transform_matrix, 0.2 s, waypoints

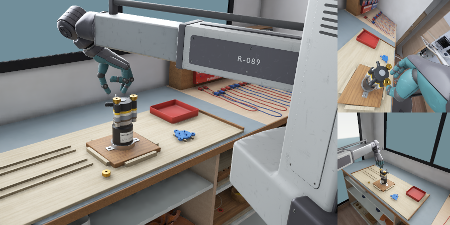R 596 350 232, 0 0 -100, 8 -100 1, 30, tips 14 25 121, 24 70 123, 6 70 123, -9 32 78, -18 32 70. Base. Camera -399 533 572, 87 -31 -38, -32 -95 3
matrix: 0.997 0.083 0.003 0.596 0.083 -0.997 -0.005 0.350 0.003 0.005 -1.000 0.232; gripper: 0.030; thumb: 0.014 0.025 0.121; index: 0.024 0.070 0.123; middle: 0.006 0.070 0.123; ring: -0.009 0.032 0.078; little: -0.018 0.032 0.070
base: 0.000 0.000 0.000

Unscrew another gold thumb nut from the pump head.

matrix: 0.999 0.048 0.004 0.597 0.048 -0.999 -0.006 0.349 0.004 0.006 -1.000 0.232; thumb: 0.015 0.025 0.122; ring: -0.009 0.031 0.078; little: -0.018 0.033 0.071
base: 0.000 0.000 -0.001
